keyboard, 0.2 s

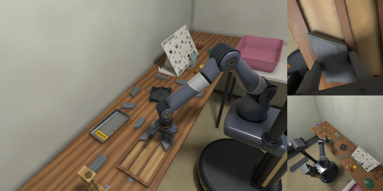R 47 828 599, 3 100 -1, -83 3 55, 52. Base. Camera 866, -6 64 76, 100 10 0

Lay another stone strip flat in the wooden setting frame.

> d1 f2 i1 j1 x10
